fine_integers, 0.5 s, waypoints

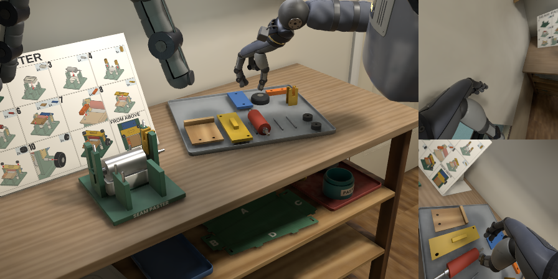R 329 -456 126, 1 0 -100, 85 -53 1, 37, tips 15 21 124, 24 73 126, 7 73 125, -10 40 66, -21 39 59. L 397 464 514, 0 0 -100, -100 0 0, 96, tips 15 12 123, 21 -106 124, 4 -106 125, -13 -107 122, -28 -104 102. Base. Camera 282 738 619, 12 -87 -48, -99 -12 -4
32946,-45618,12578,27453,15225,148,3658,1479,2116,12432,2409,7272,12572,651,7274,12531,-975,3989,6583,-2150,3888,5934,39696,46367,51441,22207,-22210,-3,9600,1500,1198,12308,2111,-10567,12423,397,-10620,12530,-1256,-10691,12154,-2816,-10437,10222,0,0,0

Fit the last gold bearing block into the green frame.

22460,-58381,9411,30706,6462,4,3674,1492,2092,12433,2407,7278,12570,648,7322,12528,-982,4071,6486,-2130,3881,5936,39696,46367,51440,22210,-22214,-1,9600,1500,1197,12309,2111,-10565,12424,397,-10619,12530,-1256,-10691,12154,-2816,-10436,10223,-25,-1,-1
